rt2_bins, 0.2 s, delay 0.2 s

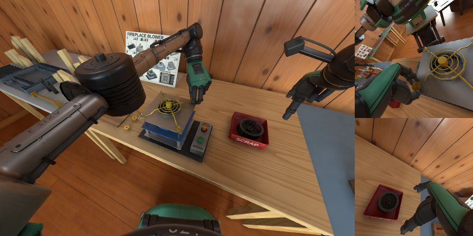R 438 -323 228, 0 0 -100, 82 -57 0, 96, tips 15 -12 123, 23 106 124, 6 106 126, -10 40 66, -22 39 60. L 526 -30 166, 1 -1 -100, 94 34 1, 21, tips 14 -29 124, 25 -66 126, 6 -64 126, -10 -43 56, -22 -42 51. Base. Head 4 41. Camera 142 5 481, 66 5 -75, 7 -100 -1

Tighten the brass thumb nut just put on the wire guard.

0 128 128 128 128 128 128 0 128 128 128 128 128 128 128 128 128 128 128 128 128 128 128 128 128 129 126 129 177 171 129 132 128 127 124 127 128 123 127 128 128 131 128 129 129 128 128 128 128 128
